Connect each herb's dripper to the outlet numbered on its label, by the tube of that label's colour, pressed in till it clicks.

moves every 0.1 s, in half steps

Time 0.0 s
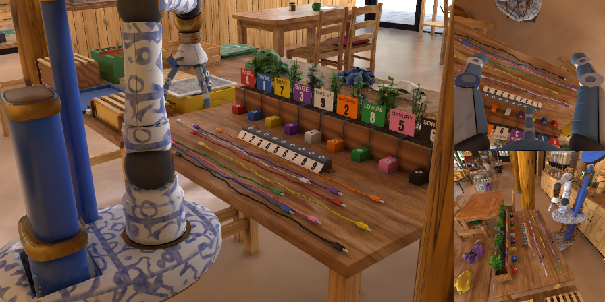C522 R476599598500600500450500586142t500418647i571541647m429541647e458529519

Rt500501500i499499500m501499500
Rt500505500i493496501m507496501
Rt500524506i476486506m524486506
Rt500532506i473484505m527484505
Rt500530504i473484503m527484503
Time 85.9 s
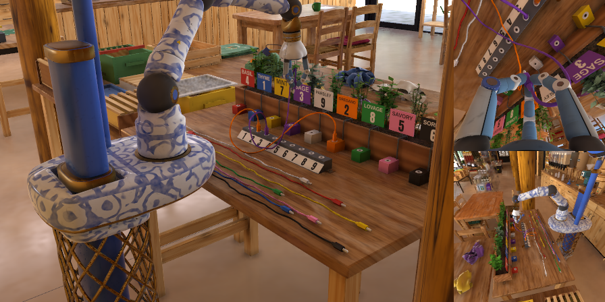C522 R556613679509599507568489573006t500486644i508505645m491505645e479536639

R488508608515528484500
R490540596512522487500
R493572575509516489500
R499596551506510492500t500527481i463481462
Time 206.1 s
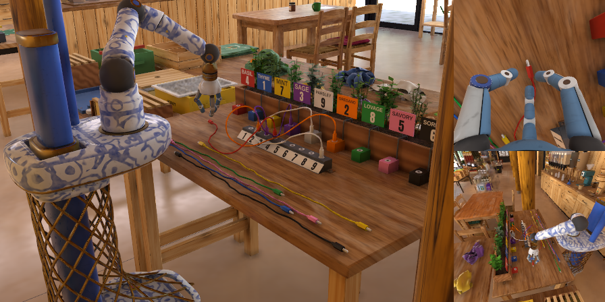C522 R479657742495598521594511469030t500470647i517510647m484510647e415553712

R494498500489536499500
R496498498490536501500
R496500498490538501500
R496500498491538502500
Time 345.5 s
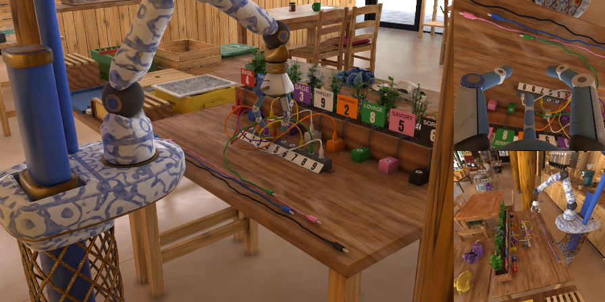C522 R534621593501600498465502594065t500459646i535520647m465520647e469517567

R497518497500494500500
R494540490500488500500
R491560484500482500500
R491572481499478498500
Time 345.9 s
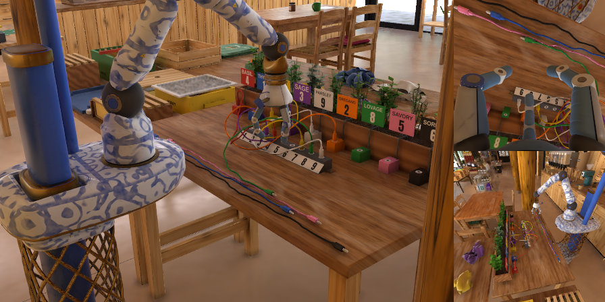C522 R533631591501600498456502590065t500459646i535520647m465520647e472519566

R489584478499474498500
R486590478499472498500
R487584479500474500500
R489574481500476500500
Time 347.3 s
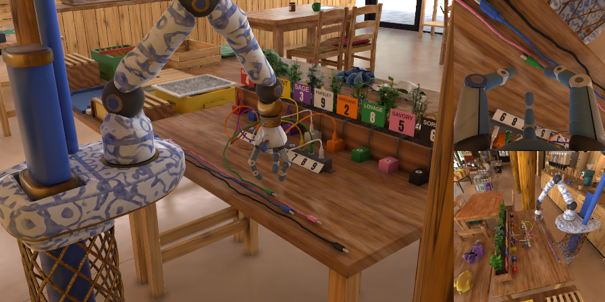C522 R529656584502600497433503574051t500466646i529517647m471517647e485529563

Ri487493500m512493500
hold
hold
hold
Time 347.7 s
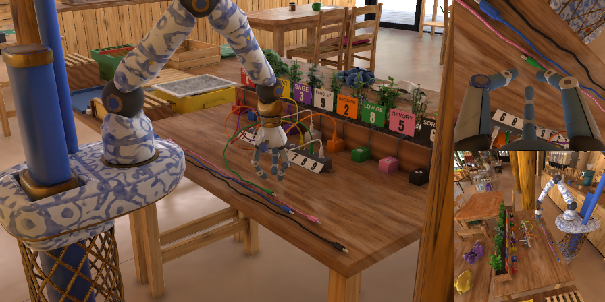C522 R529656584502600497433503574031t500470646i517510647m482510647e485529563

hold
hold
Ri498499500
hold
Ri499499500
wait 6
R493514492
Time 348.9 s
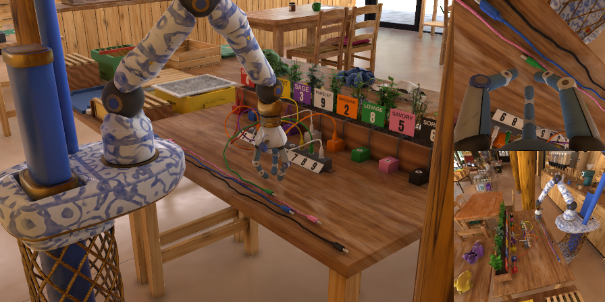C522 R529657584502600497433503574029t500470646i515509647m483510647e485529563

R487530488
R484536487
R484534487500502500500
R491528492
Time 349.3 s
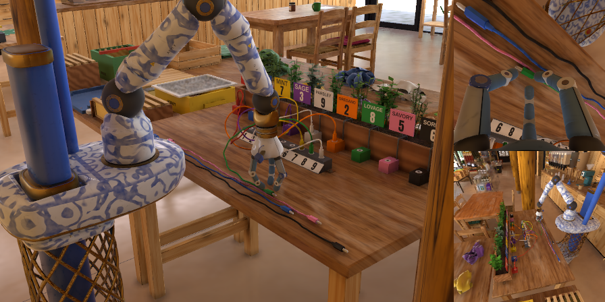C522 R526664581502600497434503575029t500470646i515509647m483510647e488531563

R496522495
R500516500
R500512500
R500510500
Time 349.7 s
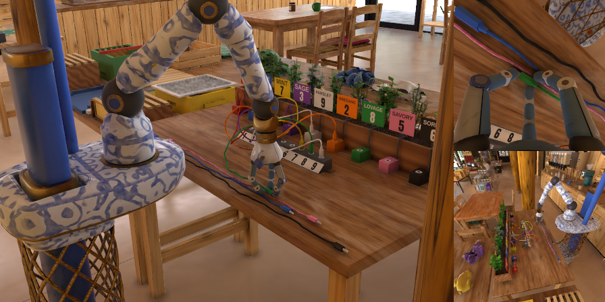C522 R526667581502600497434503575029t500470646i515509647m483510647e490533564

R498510501
Rt500501501
hold
Rt500502501
hold
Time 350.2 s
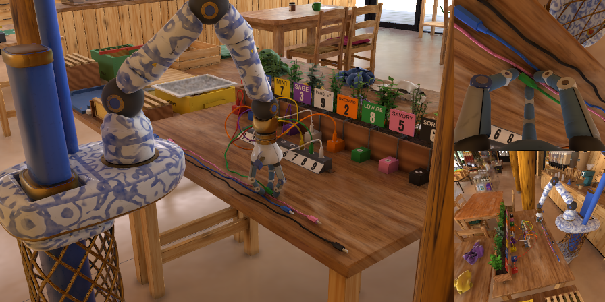C522 R526668581503600497434504575028t500470647i515509647m483510647e490534565

Ri497498500m503498500
R498506501t500501500
Rt500500499m503498500
Rm504498500
Rt500499499m503499500
Ri498499499
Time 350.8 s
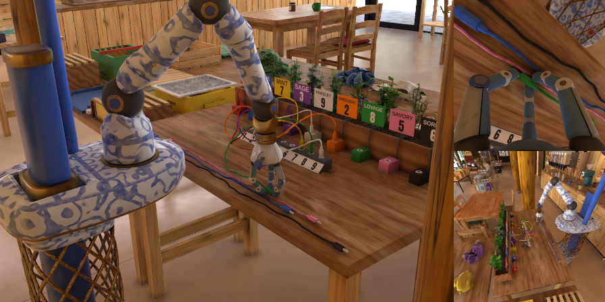C522 R526668581503600497434504575024t500470646i513507647m487507647e491534565

Ri497499499m504499499
Rt500501501i496499499m505499499
Rt500502502i495499499m506499498
Rt500503502m506499497
Rt500503502i494499498m506499497
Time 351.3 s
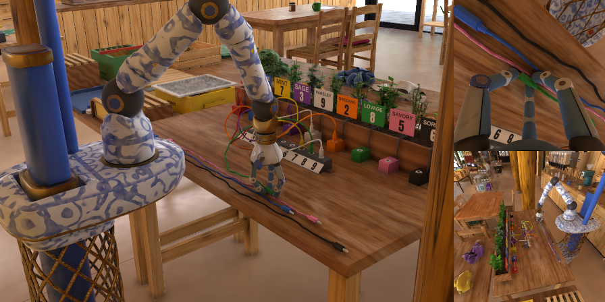C522 R526668581503600497434504575023t500470647i512507647m488507647e490534565

hold
hold
R494506502491500492500
R493506504479500481500
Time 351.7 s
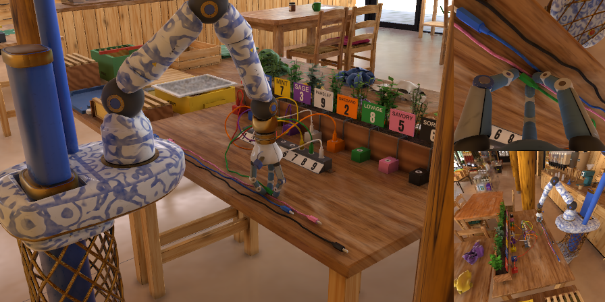C522 R526668581505600494434508575022t500471648i512508647m489508647e490533568

R492504507472500477500
R495502507472500477500t500497498i501500500m499499500
R495502504472500477500i501501500m499500501e453520678
R495502504471500475500
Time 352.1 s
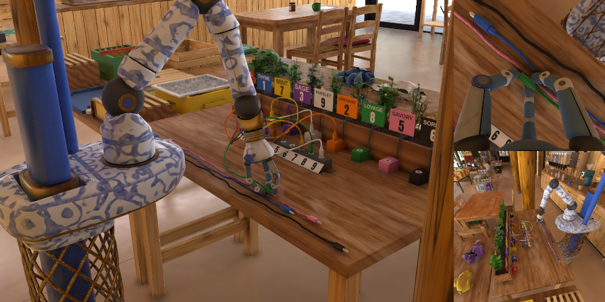C522 R525668582522594475437533571021t500469647i511506646m488506646e483532601

R495500504469500474500t500499499
R498496504469500474500t500501500m501503501
R501494504469500474500i500501501m502505501
R500496503471500472500m502505501
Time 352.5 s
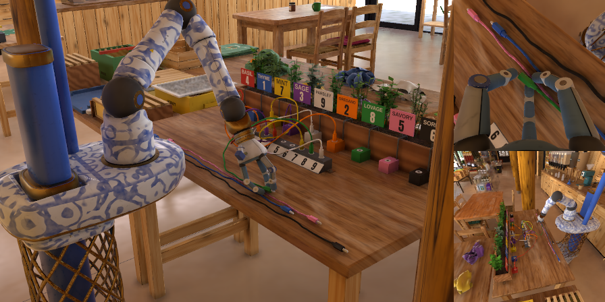C522 R525667582537582457445557561023t500469646i512507646m488508647e463549639

R498498504471500472500m502503500
R497498505471500472500m502500499
R497500503471500472500i500500499m501496498e439574542
R497500503472500477500m499494498e455562528
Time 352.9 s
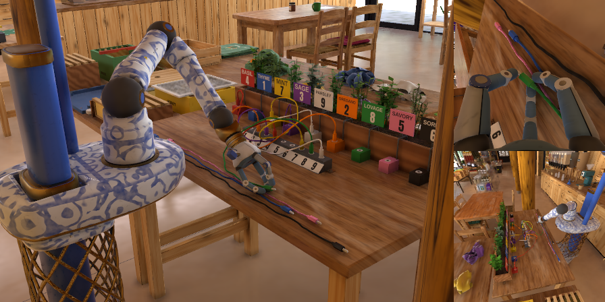C522 R525666583552563442459578547023t500469646i512507647m489509647e447568653

R497500503481500484500m499494498
Ri500500501m499496499
R500502500i500500501m499501501
hold
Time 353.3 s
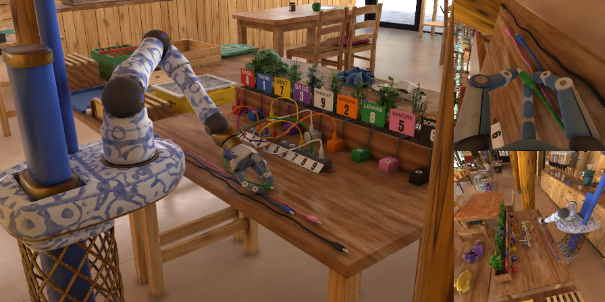C522 R524665583556554437464584541022t500469646i513507647m488504645e443573656

Rm500503501
hold
hold
hold
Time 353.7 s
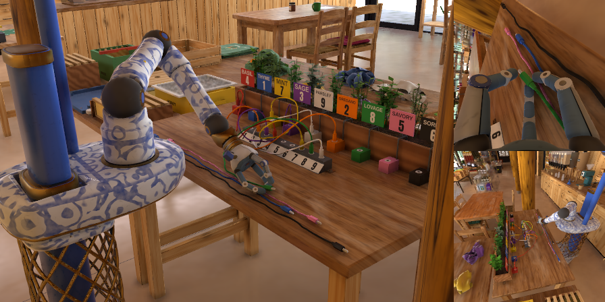C522 R525666583556554437464584541023t500469646i513507647m488507646e443573655

hold
Rt500505500i495497499m504498500
hold
Rt500505500i495497500m504498500
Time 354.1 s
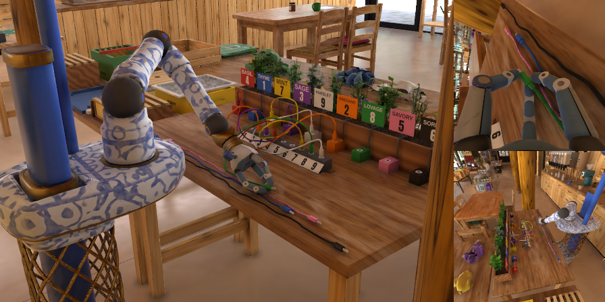C522 R525666583556554437464584541017t500474646i511505647m489506647e443573655

Rt500505500i500501499m500501499
Rt500505500i500501499m500501499
Rt500505500
Rt500505500
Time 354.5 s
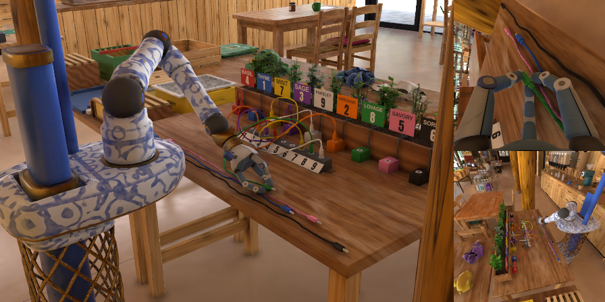C522 R525666583556554437464584541015t500479647i511506647m489506647e443573655

Rt500505500
Rt500505500
Rt500506497i491495495m509494495
Rt500518489i475486481m525485481
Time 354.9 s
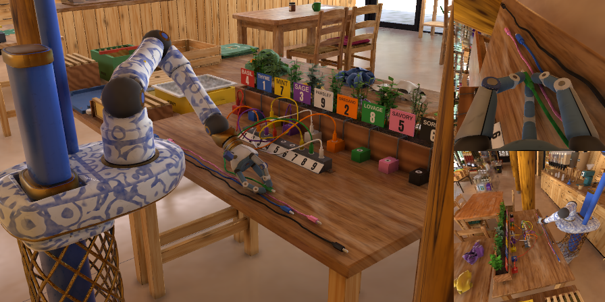C522 R525666583556554437464584541010t500484646i510505646m490506646e443573655

Rt500529480i463479465m537479465
R500496500501500502500t500531478i462479462m538479461
R500492500i463480463m537480462
R500482500507500505500m537480463
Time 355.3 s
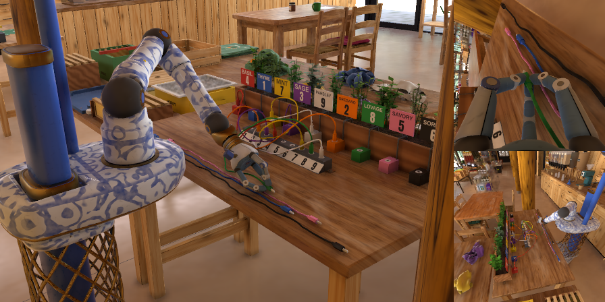C522 R524665583555555438463583541006t500486644i508504644m491505645e443572655

R500472500512500511500t500529480
R502464499517500517500
R503458497521500519500
R503456497521500519500
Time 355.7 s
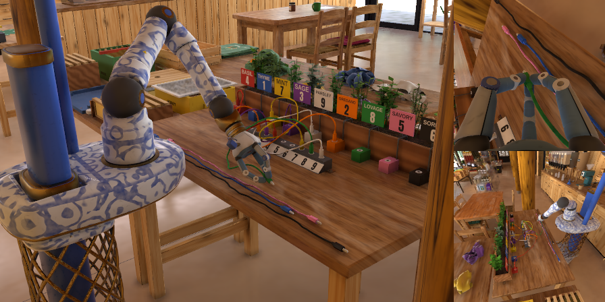C522 R524657583548569446454572552006t500486644i508504644m491505645e450554647

R502456499520500517500
R502466499513500512500
R502482499
R500496500501500502500
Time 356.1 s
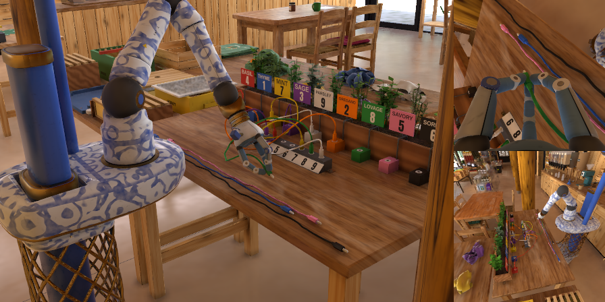C522 R525652583543577452449564557006t500486644i508504644m491505645e457535631

hold
hold
hold
Ri463481464m538481462
hold
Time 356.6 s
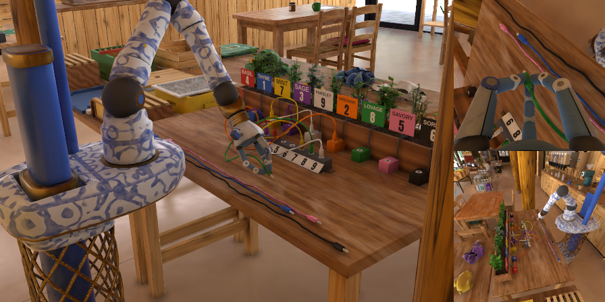C522 R524652583543577452449564557006t500486644i508504644m491505645e457535630

hold
R505484503503506503500
R511468506507514505500
R518450508509522508500
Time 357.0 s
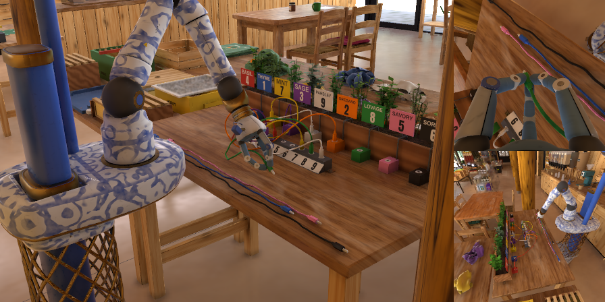C522 R526648584538579452452561563006t500486644i508504644m491505645e460529622

R520440511513526509500
R525430513515530511500
R526428515516532510500
R530434519518532508500
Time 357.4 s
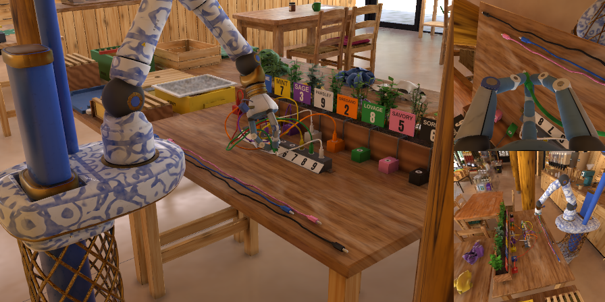C522 R530633587522586454464551578006t500486644i508504644m491505645e463520603

R532442522518532508500
R537452524518534508500
R541460526519534507500
R542470527520534504500
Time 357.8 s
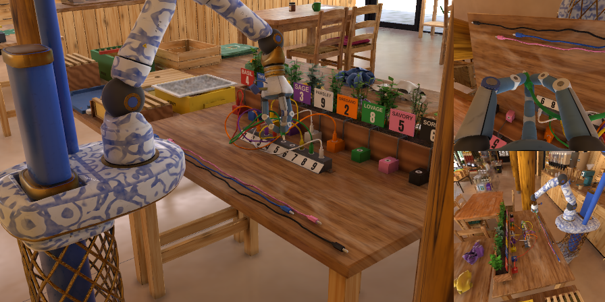C522 R538624592507593463482537591006t500486644i508504644m491505645e467520599

R543476529518534503500
R545482530517534501500
R547486533518534500500i462482464m538481462
R546488532520534499500
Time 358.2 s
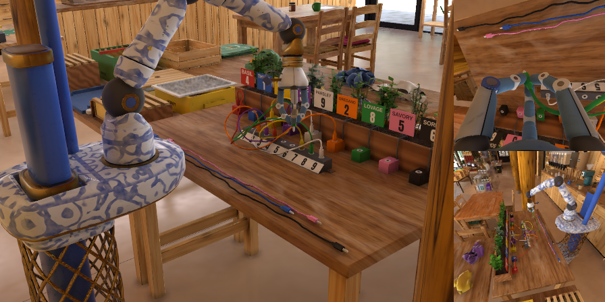C522 R546620598499596473503527596006t500486644i508504644m491505645e475525599

R546488532520534499500
R546488532519534497500
R546488534519534494500
R544488533519534494500
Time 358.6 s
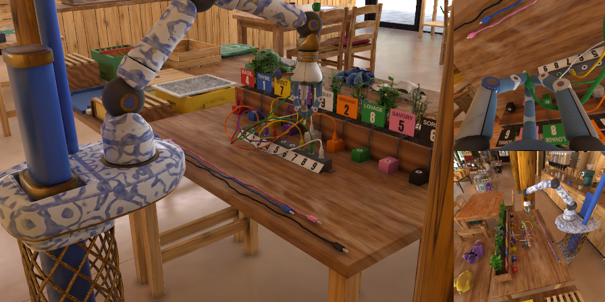C522 R557617607496599489531512594006t500486644i508505645m491505645e482530599

R544488533518534493500
R544488533518532493500
R544488533518534490500
R544488533518534490500
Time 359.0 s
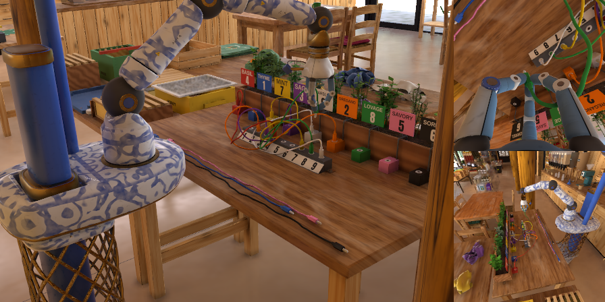C522 R566615614501600502554498584006t500486644i508505645m491505645e487535599

R544488533516534488500t500529480i464479463m536479463
R544488533515534487500
R542488533515532487500
R539488530514530488500
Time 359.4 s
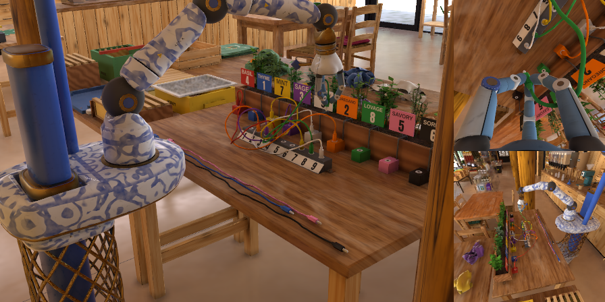C522 R576613621511599511571485568006t500486644i508504645m491505645e490538599

R534492527509526489500
R527492522508522491500
R520494517506516492500
R511496509
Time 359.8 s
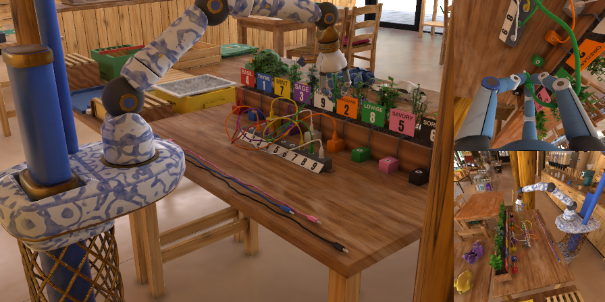C522 R581611626518597514579477557006t500486644i508504645m491505645e491540601

R503498503502502499500
R500500500
hold
hold
B506498500
